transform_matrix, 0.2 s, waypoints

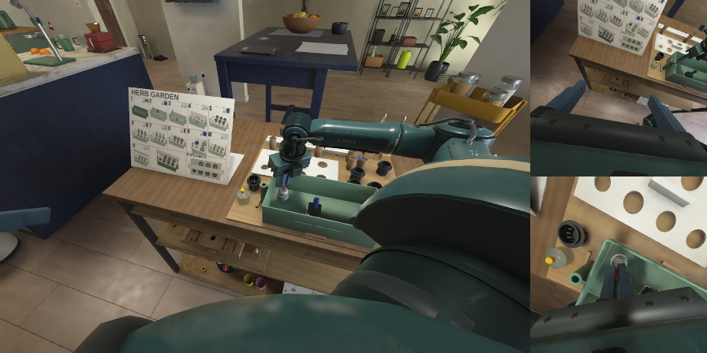R 426 -353 87, 18 -4 -98, -19 -98 1, 5. L 429 149 319, 50 -51 -70, -71 -71 1, 110. Base. Head -35 44. Camera 97 -47 531, 59 -42 -69, -58 -82 0
right matrix: 0.967 -0.186 0.176 0.426 -0.182 -0.983 -0.039 -0.353 0.180 0.005 -0.984 0.087; gripper: 0.005
left matrix: 0.501 -0.707 0.498 0.429 -0.494 -0.707 -0.506 0.149 0.710 0.008 -0.704 0.319; gripper: 0.110
base: 0.000 0.000 0.000
head: -0.613 0.760

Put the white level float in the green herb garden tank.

right matrix: 0.968 -0.186 0.168 0.426 -0.182 -0.983 -0.034 -0.354 0.171 0.002 -0.985 0.087; gripper: 0.016
left matrix: 0.501 -0.707 0.498 0.429 -0.494 -0.707 -0.506 0.149 0.710 0.008 -0.704 0.320
